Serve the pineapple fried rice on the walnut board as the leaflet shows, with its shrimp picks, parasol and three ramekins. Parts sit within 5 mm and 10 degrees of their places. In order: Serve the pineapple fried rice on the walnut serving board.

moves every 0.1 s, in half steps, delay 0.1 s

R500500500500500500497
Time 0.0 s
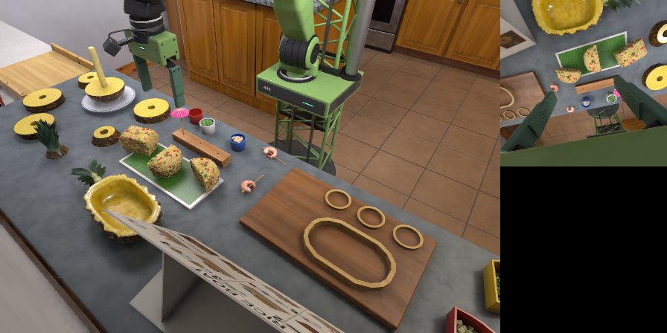C543 R448595412500600500422500562104e504482500

R498506496500506500500
R494516492498516502490
R488532484496530502500
R484542478496542502491
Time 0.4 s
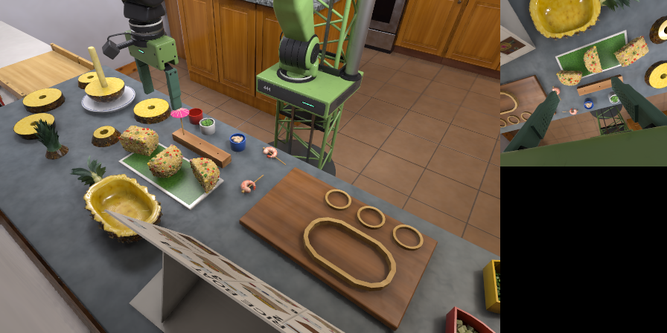C543 R446598410499600499430500571094e502483498

R480552472494552504500
R480558470492558504490
R480560470492560504500
R478562468492562502490
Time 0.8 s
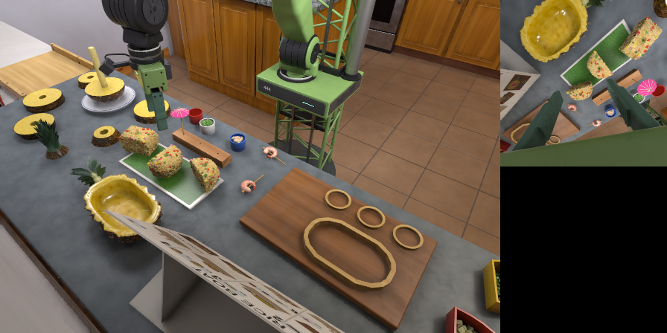C543 R442611404495600495465503594077e498488491

R478562468490562502500
R476560468488560502490
R478560468488560500500
R478560468488562500491
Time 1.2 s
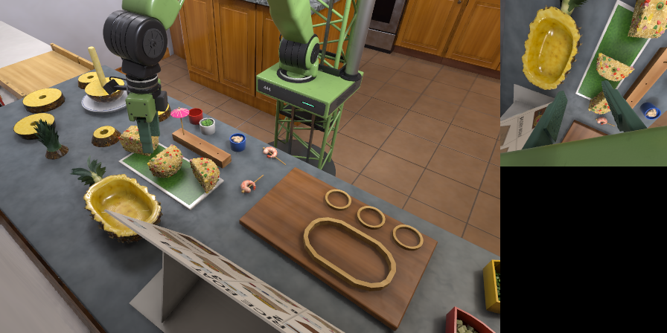C543 R437624397492599491510510599060e493495483

R478560468488560500500
R478560468488560498494
R480554472488554498500
R484544476490544500500
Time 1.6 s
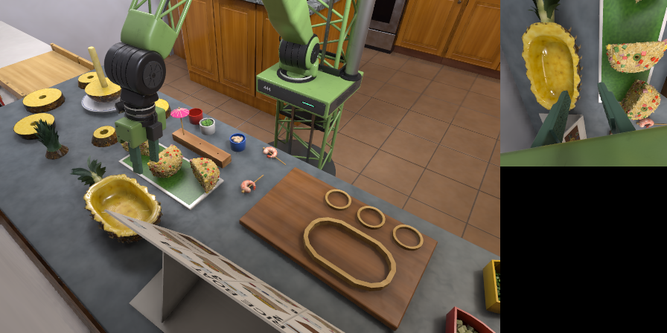C543 R433637390488598487552517584047e488502475

R490530484492532500500
R492522488494522498500
R494512494496512500500
R498504498498504500503
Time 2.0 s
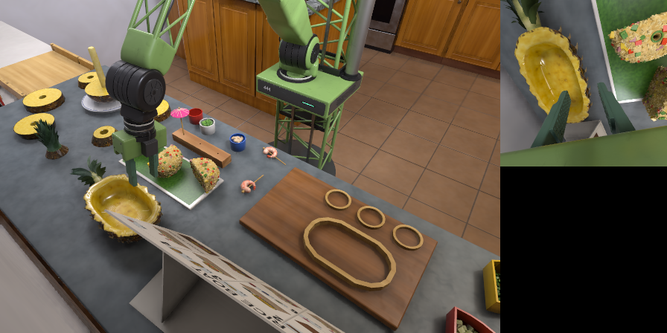C543 R431642387486598485566521572048e486505472

hold
R500500500500500500495
hold
hold
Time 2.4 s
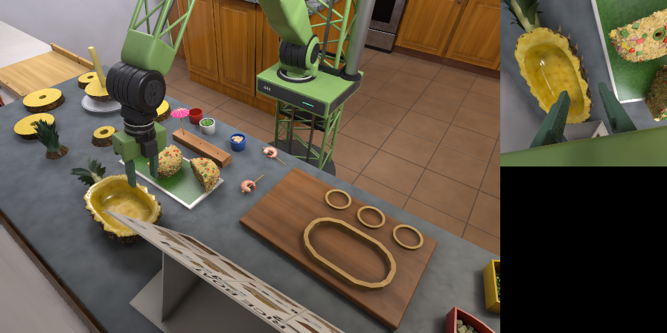C543 R431642387486598485566521572045e486505472

hold
R496516498
R492534496
R490546492
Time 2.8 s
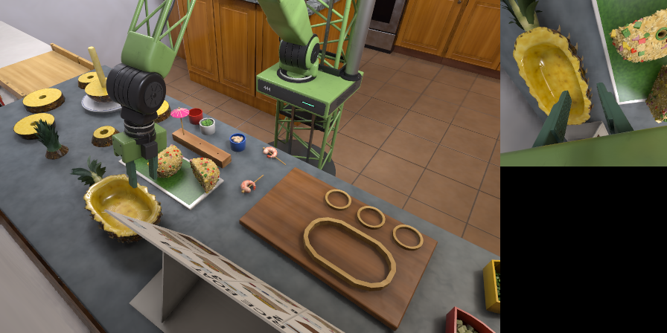C543 R430645387486598485566521572045e485507470

R492544492
R494536494
R496528498
R496518498
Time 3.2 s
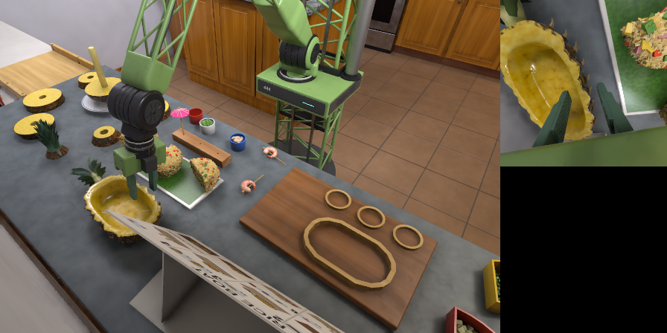C543 R429653386486598485566521572045e482512466

R498510498
hold
hold
R500500500500500500460
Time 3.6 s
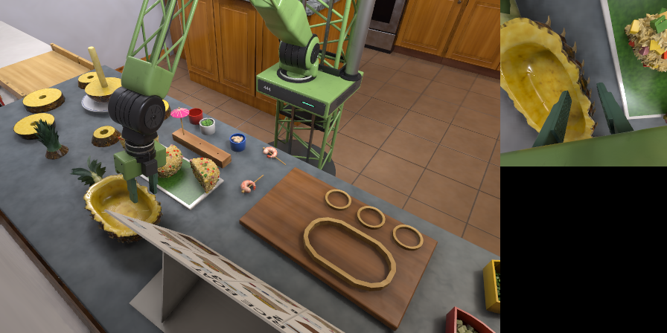C543 R429655385486598485566521572045e482512465

R500500500500500500460
R500500500500500500460
R500500500500500500468
hold
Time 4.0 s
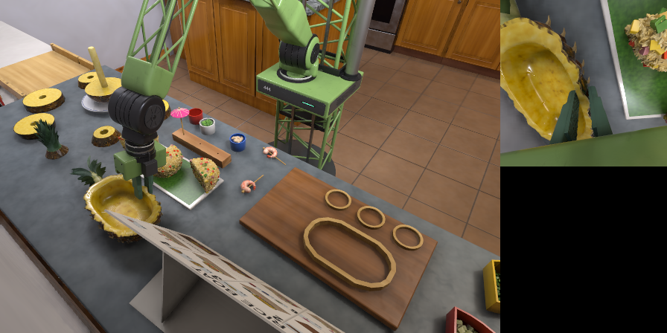C543 R429655385486598485566521572014e482512465

hold
R500496500
R500478500
R500458500
R498448500
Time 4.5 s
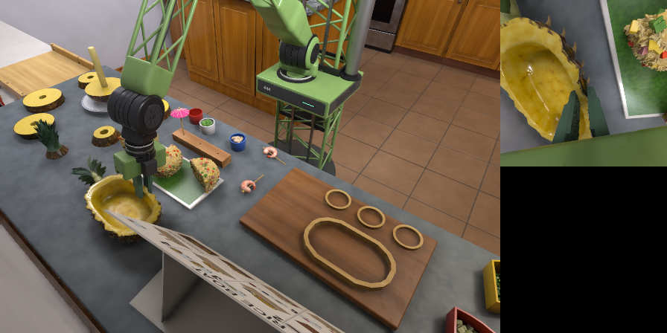C543 R429652385487598485566520572014e483511467

R500454500
R500472500
R500486500
hold
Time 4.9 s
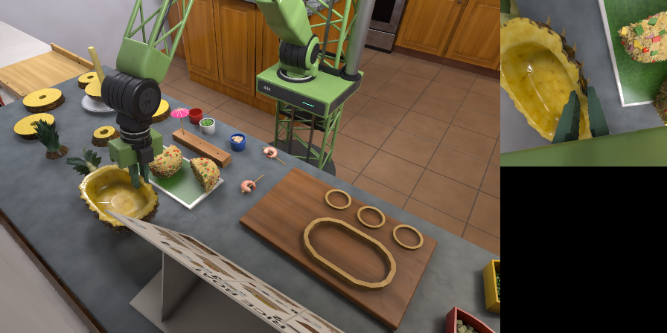C543 R429645385487598485566520572014e484508470

hold
R500472500498500504500
R498444500
R500412500
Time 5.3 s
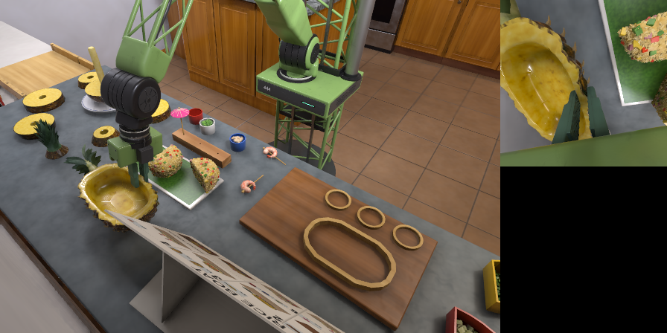C543 R429641385486598485566521572014e486505472

R500396500
R500380500
R500374500
R498374500
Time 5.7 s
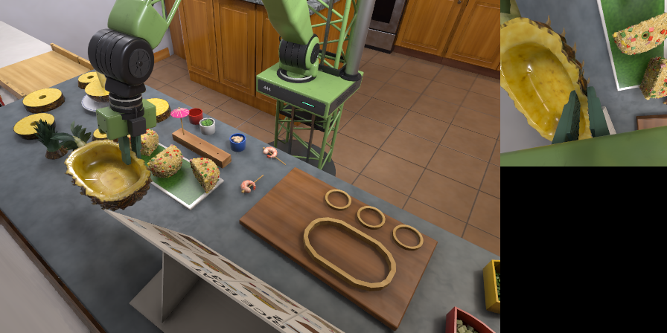C543 R429618385486598485566521572014e491497480

R500374500
R498386500
R500402500
R498428500
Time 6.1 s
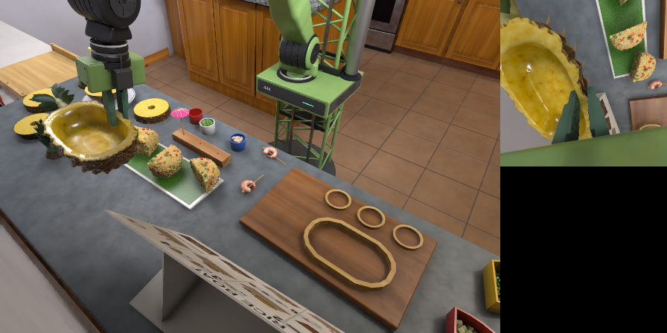C543 R429593385486598485566521572014e496491487

R500450498
R498476498
R500492500
hold
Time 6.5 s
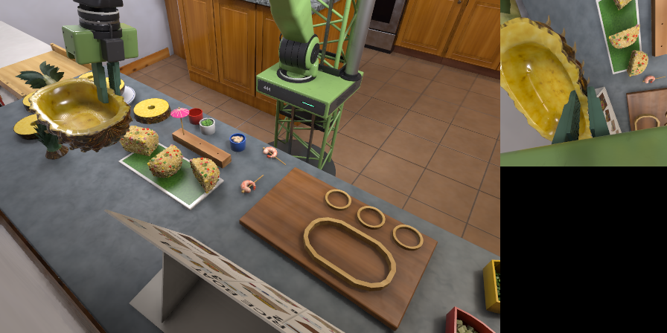C543 R429585385486598485566521572014e497490489

hold
B500499503
B500497512
B500495525
B500492539
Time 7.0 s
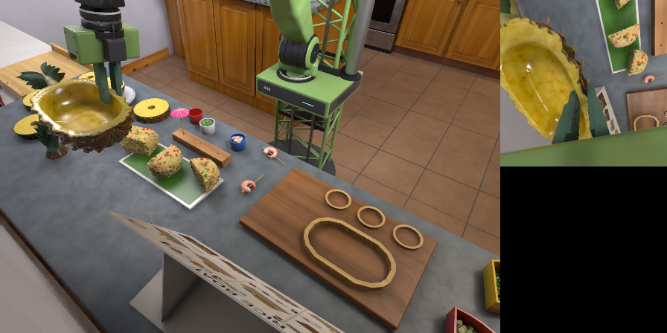C543 R433585383487598484564521574014e499490488

B500489550
B499487560
B498485567
B498484572
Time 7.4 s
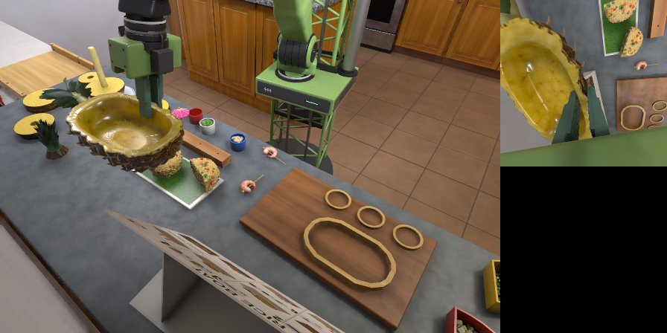C543 R462585369489598483552521583014e512490482

B497483575
B495484576
B494485574
B495486568
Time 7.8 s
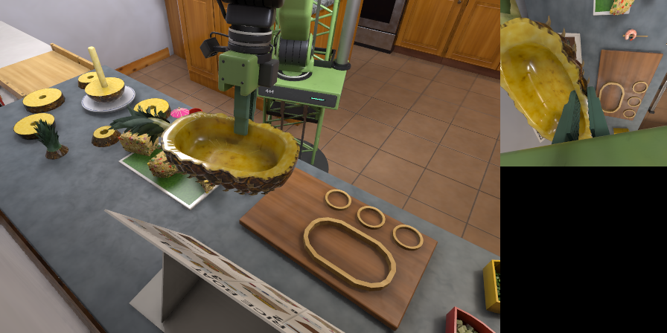C543 R507585359493598481532521592014e531490481

B495487561
B494490552
R500496500498500502500 B495493541
B497495528
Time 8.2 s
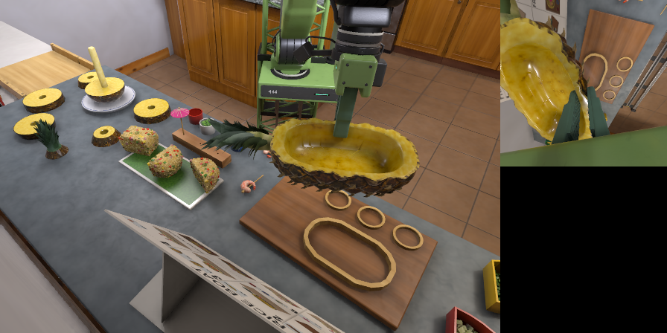C543 R543585359496598480515521597014e544490483

B498497515
hold
hold
hold
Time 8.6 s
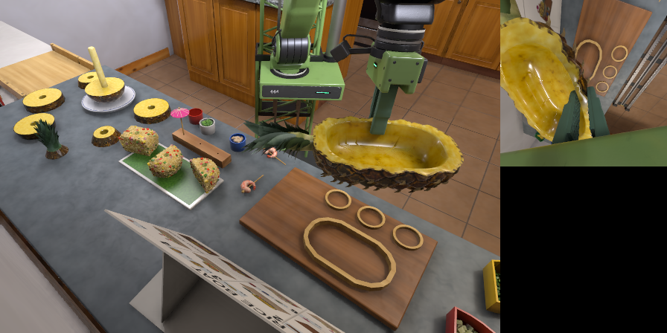C543 R551585360497598479511521597014e546490483

hold
hold
R502516500498506500500
R506536500498512500500
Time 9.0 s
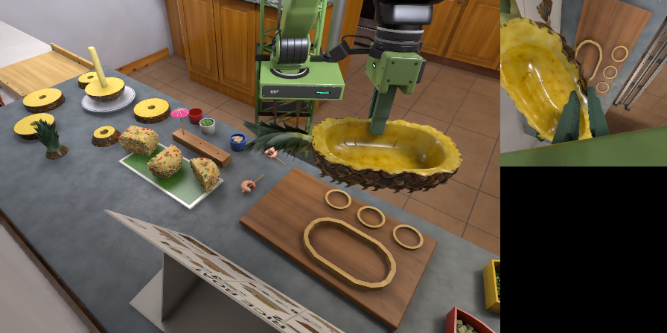C543 R551586360497598479513521597014e547490483

R510560498500516500500
R512574496500520500500
R514590496498526502500
R516596496498528502500
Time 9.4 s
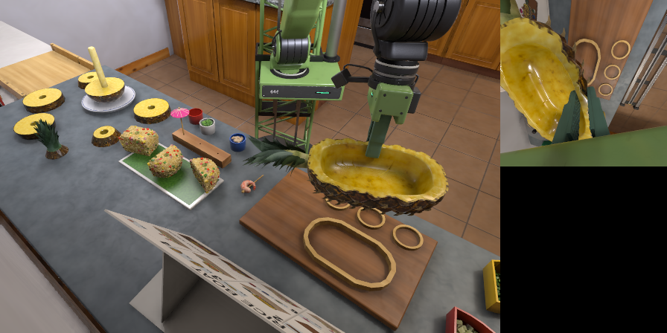C543 R554602359494598481529520594014e549494477

R518596498498528500500
R514596496498528500500
R514596496498528500500
R516596496498526502500
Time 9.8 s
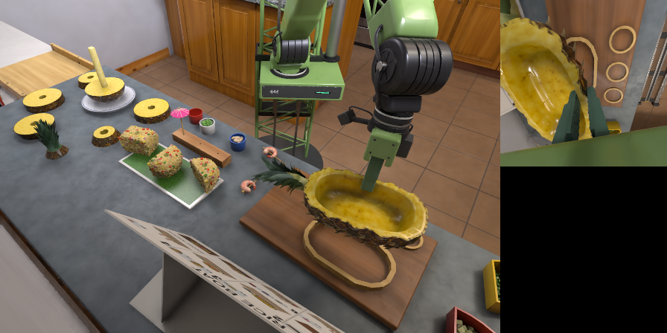C543 R558627358490598482551520584014e553502468

R514584498496524502500
R512568498496520502500
R506546500498514502500
R504530498500508502500
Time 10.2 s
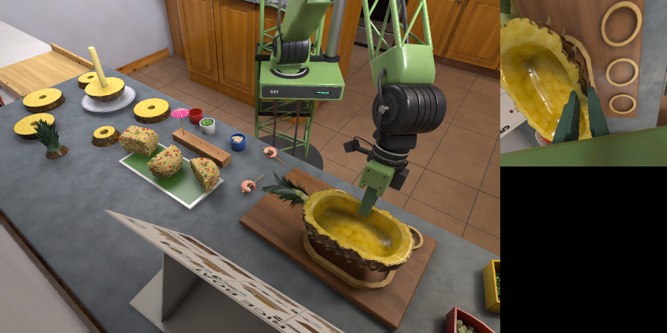C543 R560640358488598483561521577014e556509460

R502512500498504502500
hold
hold
hold
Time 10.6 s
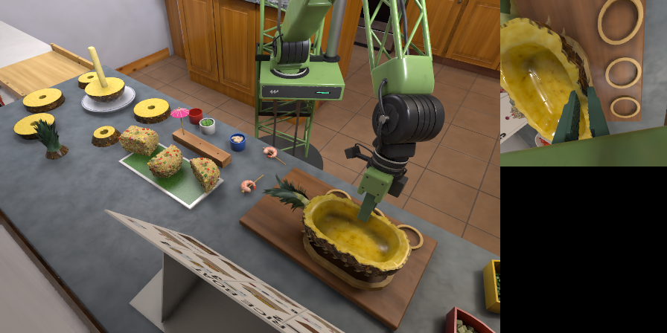C543 R560642358487598483562522575014e556510459

hold
R500496500500500502500
R500504500
R502520498
R502530498500500504500
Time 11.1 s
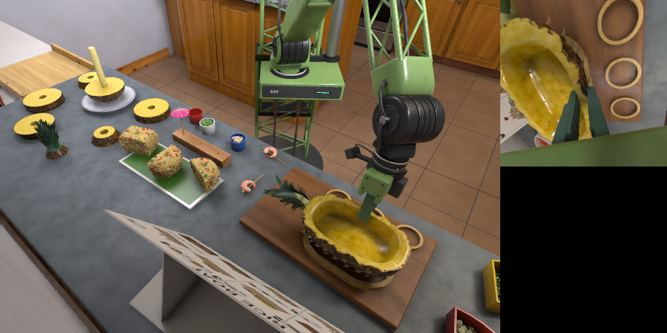C543 R560644358487598483562521576014e557511458

R500528500
R500518500
R498510500
R500504500
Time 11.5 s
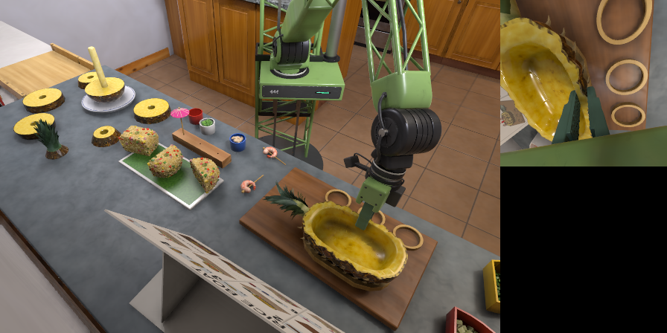C543 R560650357486598483562522576014e557513456

hold
hold
hold
hold
R498504500500500498526
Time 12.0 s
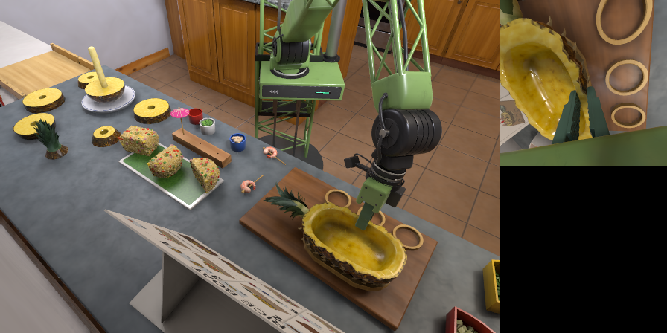C543 R561649357486598483562522576014e558513456

hold
hold
hold
hold
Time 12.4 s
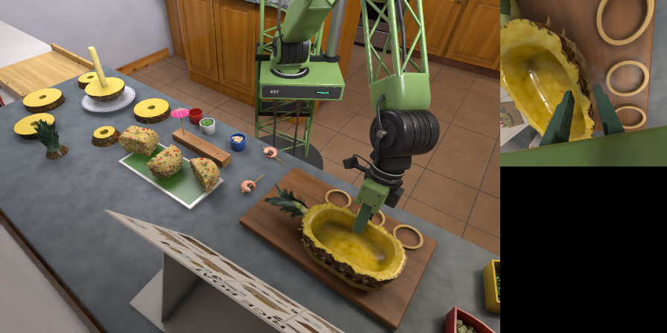C543 R560650357486598483562521576040e557513456

hold
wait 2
R504480504
R506460506
R506442508
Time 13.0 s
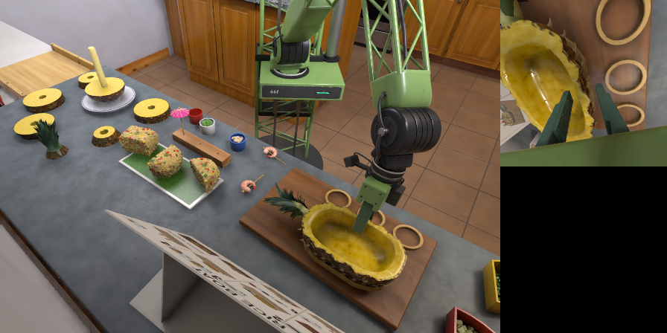C543 R561644358486598483562522575040e557511458

R504440506
R504448504
R502458500
R500478498
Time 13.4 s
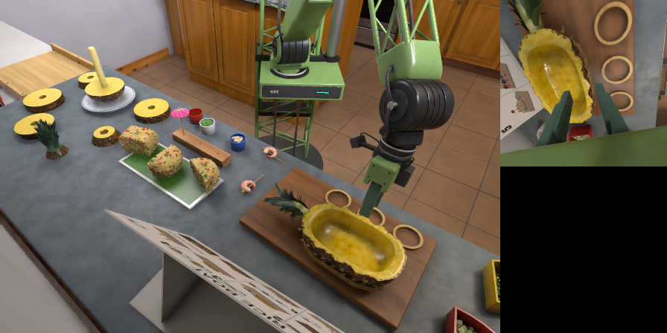C543 R562634359486598483562522576040e557506463

hold
hold
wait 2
B499498496
B495492485
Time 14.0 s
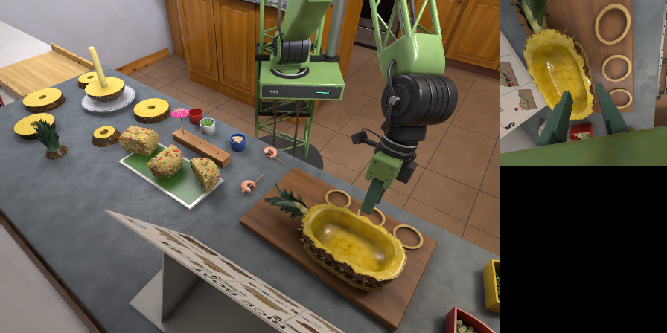C543 R561633359486598483562522575040e556506464

B489484469
B483476454
B479469442
B478463435
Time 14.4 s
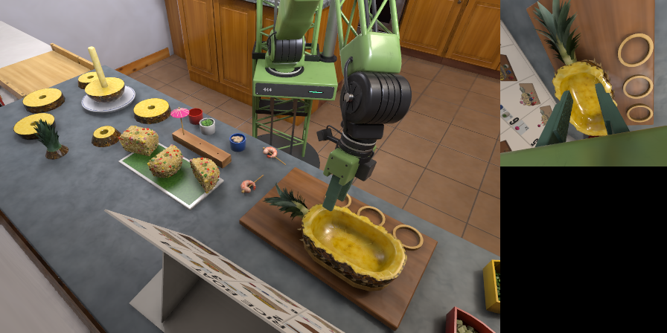C543 R530634364485598485569522569040e531506470

B479460431
B481459431
B484461435
B488466443
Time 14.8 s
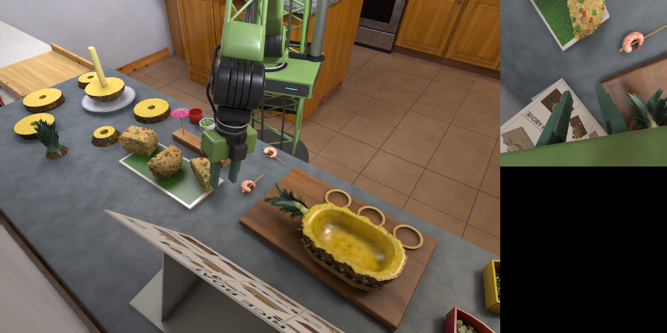C543 R466633382482598488582521553040e489506485

B493473455
B496482470
B498492486
hold
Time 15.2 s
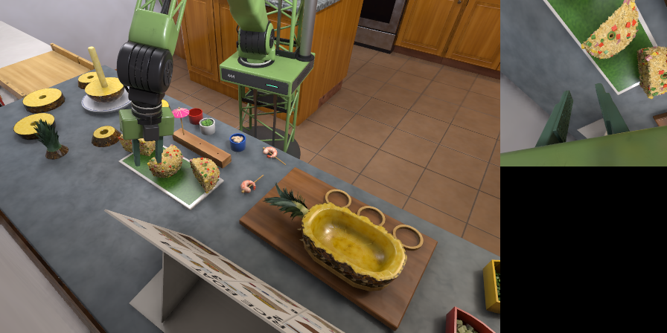C543 R430634397481598490588521543040e469506494

hold
hold
hold
hold
